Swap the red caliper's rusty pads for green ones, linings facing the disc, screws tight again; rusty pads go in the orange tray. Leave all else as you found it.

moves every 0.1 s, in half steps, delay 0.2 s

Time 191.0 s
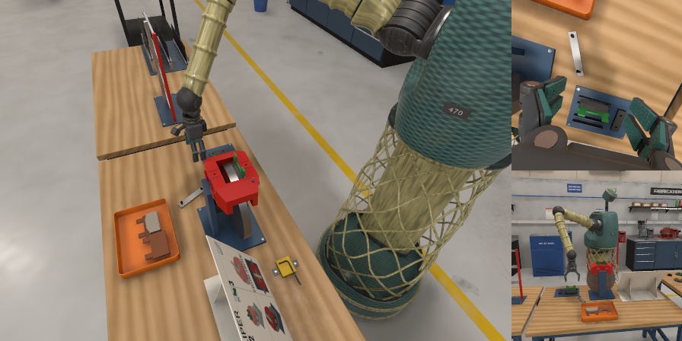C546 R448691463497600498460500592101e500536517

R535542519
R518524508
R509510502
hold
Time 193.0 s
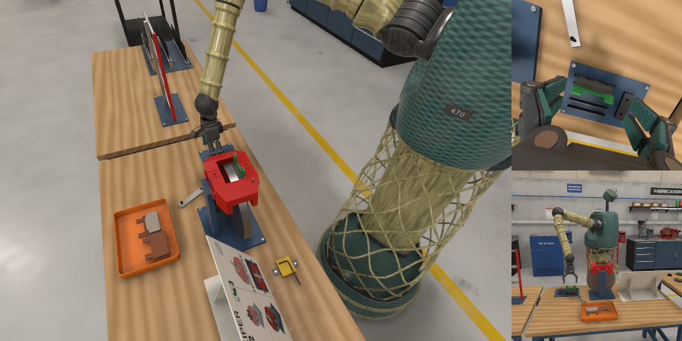C546 R458701470500600500460500592101e499540518

R503526493e495530507
R503540493e494542510
R501544496498502500500e490546500
R502540498e491538498
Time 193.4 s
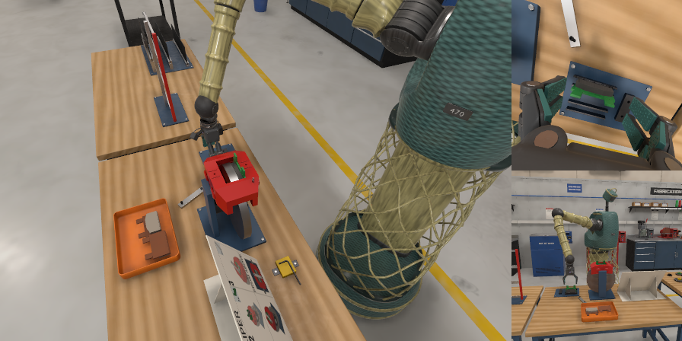C546 R458705470500600500460499592101e498546518

R502530498500500500500
R502514498
hold
hold
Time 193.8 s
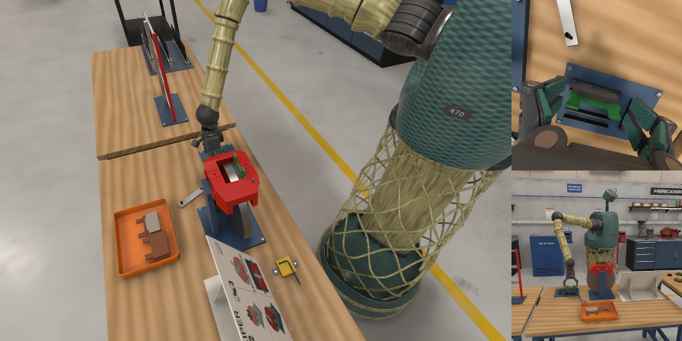C546 R458713469500600500460500592101e496552517

hold
hold
hold
R505496495
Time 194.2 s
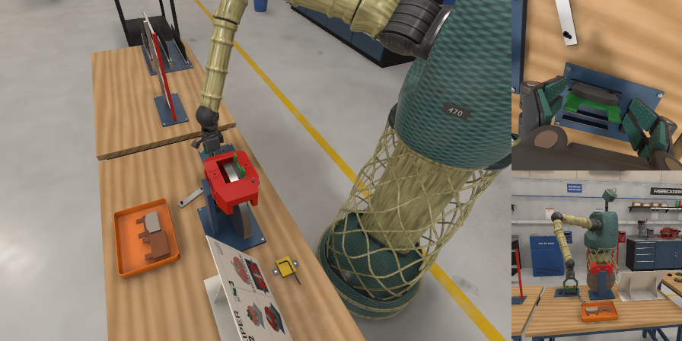C546 R458713470500600500460500592101e496551517

hold
hold
hold
R504498499500500500460
